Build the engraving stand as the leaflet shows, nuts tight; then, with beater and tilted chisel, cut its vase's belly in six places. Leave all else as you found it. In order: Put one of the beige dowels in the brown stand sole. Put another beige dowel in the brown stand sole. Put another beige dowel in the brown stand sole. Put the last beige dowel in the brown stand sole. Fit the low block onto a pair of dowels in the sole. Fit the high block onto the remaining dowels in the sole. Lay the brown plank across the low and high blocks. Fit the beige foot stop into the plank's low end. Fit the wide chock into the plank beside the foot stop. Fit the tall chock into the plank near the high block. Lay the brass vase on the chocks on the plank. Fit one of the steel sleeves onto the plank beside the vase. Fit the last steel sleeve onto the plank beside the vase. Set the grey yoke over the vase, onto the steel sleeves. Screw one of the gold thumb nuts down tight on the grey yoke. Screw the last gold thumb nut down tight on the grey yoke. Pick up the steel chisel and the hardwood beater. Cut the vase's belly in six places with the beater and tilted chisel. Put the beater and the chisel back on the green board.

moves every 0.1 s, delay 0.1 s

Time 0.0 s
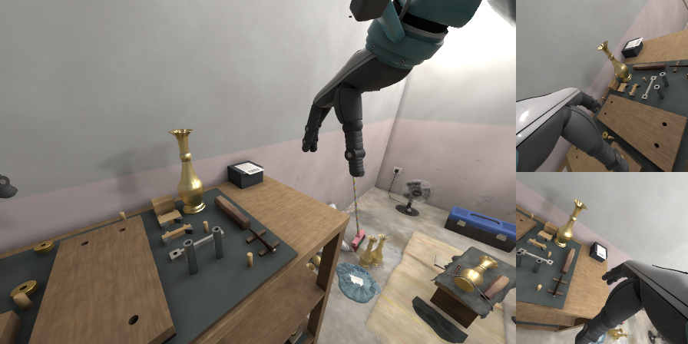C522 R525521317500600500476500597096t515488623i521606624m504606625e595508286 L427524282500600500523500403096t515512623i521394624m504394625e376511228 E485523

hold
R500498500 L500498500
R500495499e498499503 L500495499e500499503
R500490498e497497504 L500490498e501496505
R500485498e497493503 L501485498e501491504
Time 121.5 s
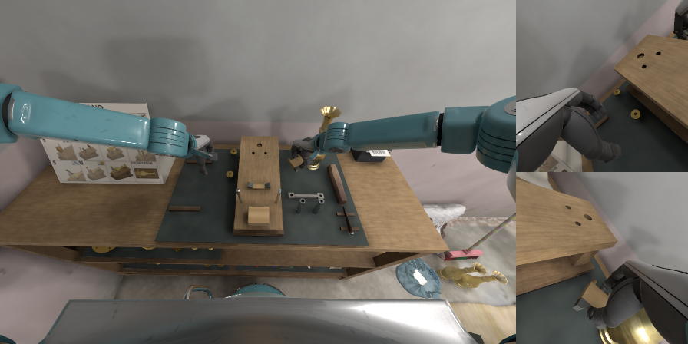C551 R538627360500600501450500586020t515523624i515570625m506544563e595541296 L456608345500600500496500400060t515491624i524416625m506416625e393528296 E500552

R503509488500476500500e507509495
R502514489500478500500e509524493
R501521489500479500500e507533492
R502524491500483500500e502531494
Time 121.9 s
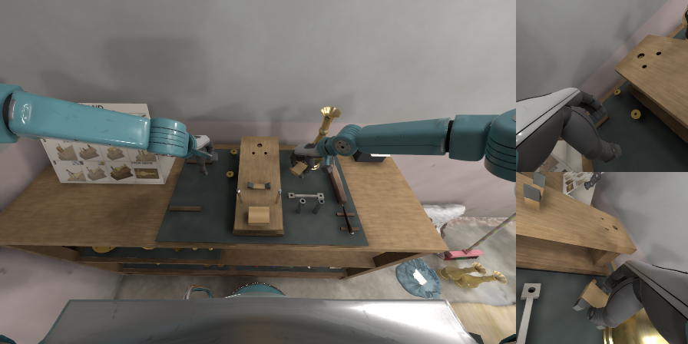C551 R538632355500600501423499564020t515523624i515570625m506544563e598549293 L456608345500600500496500400060t515491624i524416625m506416625e393528296 E500552

R501521495500491501500
R500514498500496501500
hold
hold
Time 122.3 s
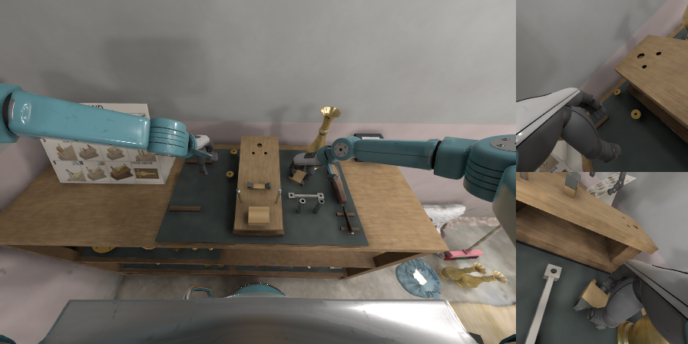C551 R539640353499600500416499554020t515523624i515570625m506544563e598556292 L456608345500600500496500400060t515491624i524416625m506416625e393528296 E500552

R500500500
hold
Rt501507499i501493499
Rt500501500i500499500
Rt500499500i500501500
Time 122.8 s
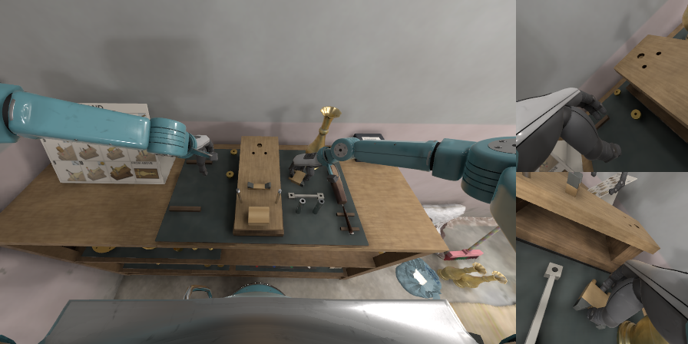C551 R539640353499600500416499554020t516522624i515571626m506544563e598556292 L456608345500600500496500400060t515491624i524416625m506416625e393528296 E500552

Rt500498500i500501500
Rt500498500i500502500
Rt500497500i500502500
Rt500493500i500506500m500499504
Rm500499507
Rt500496500m500499507
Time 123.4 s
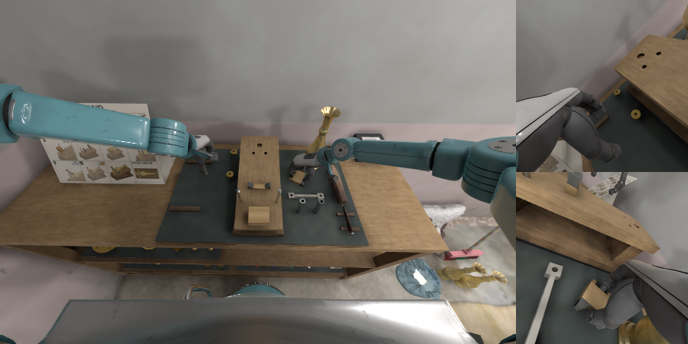C551 R539640353499600500416499554028t515517624i515576626m506544565e598556292 L456608345500600500496500400060t515491624i524416625m506416625e393528296 E500552

Rt500499500m500500506
Rm500500504
Rt500501500m500500503
hold
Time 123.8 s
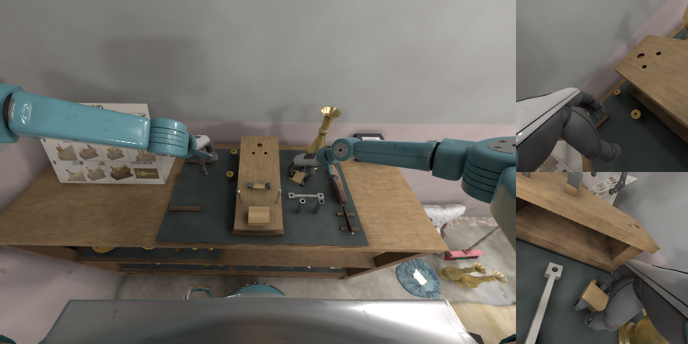C551 R539640353499600500416499554031t515515624i515578626m506543572e598556292 L456608345500600500496500400060t515491624i524416625m506416625e393528296 E500552

hold
R500489500500502500500t500496500i500505500
R500478500500505502500t500490500i500510500
R502473500498514507500t500490500i500510500
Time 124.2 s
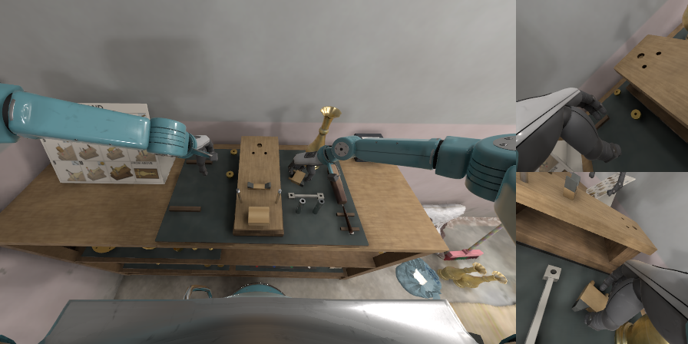C551 R539635353498600501418498557037t515511624i515583626m506543574e599552292 L456608345500600500496500400060t515491624i524416625m506416625e394528296 E500552

R504476499497522511500t500493500e513475495
R504483499497523511500e509475497
R503490499497520511500e508487495
R502495498497520511500e514509487
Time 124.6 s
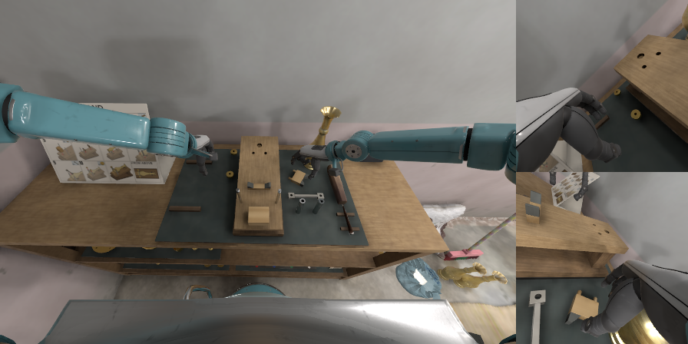C551 R540628352483598500440489579047t515504624i515589626m506543574e604544289 L456608345500600500496500400060t515491624i524416625m506416625e394528296 E500552

R502497497496523512500e521530477
R504499498496527514500
R506500499497529514500
R506500499497529514500
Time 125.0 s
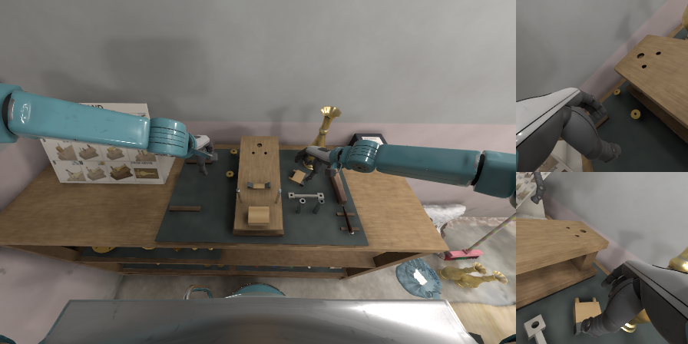C551 R540627351467594504470486594047t515504624i515589626m506543574e610554282 L456608345500600500496500400060t515491624i524416625m506416625e393528296 E500552

R505501499497529514500
R505501499497530515500
R504501498497530515500
R503501497497529514500
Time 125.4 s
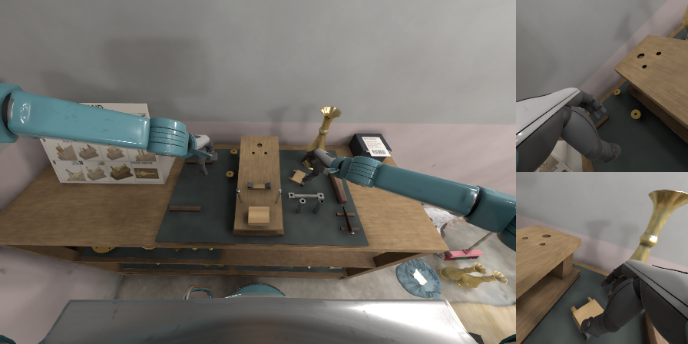C551 R542627351451585519520490597047t515504624i515589626m506543574e612572269 L456608345500600500496500400060t515491624i524416625m506416625e393528296 E500552

R502504497497526513500
R502509498498523512500
R500515499498516509500
R500518499499509504500e492511497
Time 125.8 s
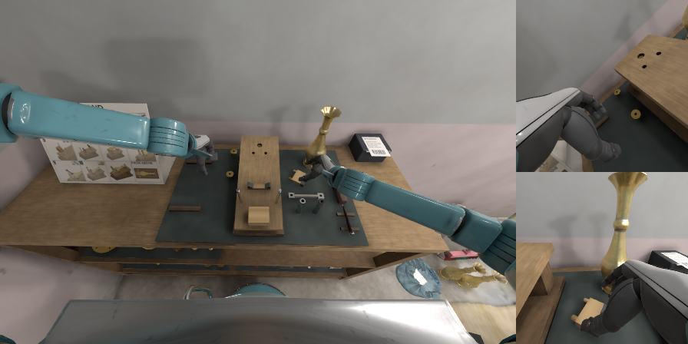C551 R542630351446577533552499586047t515504624i515589626m506543574e609581265 L456608345500600500496500400060t515491624i524416625m506416625e393528296 E500552

R500512499e496505500
hold
hold
hold
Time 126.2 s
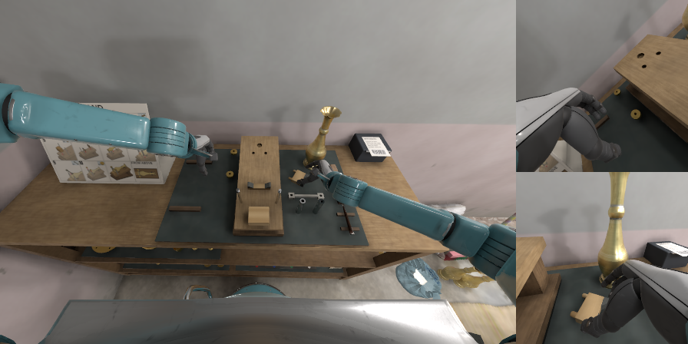C551 R542633350446577535554500584047t515504624i515589626m506543574e608583265 L456608345500600500496500400060t515491624i524416625m506416625e393528296 E500552

hold
R500509501
R500517501500500501500
R500519500
R500516500
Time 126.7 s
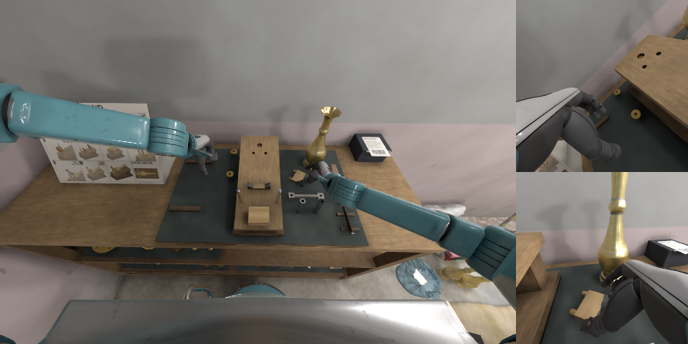C551 R542637351446576535554500584047t515504624i515589626m506543574e606585264 L456608345500600500496500400060t515491624i524416625m506416625e393528296 E500552

R500510500
hold
hold
Rt499503500i500499500
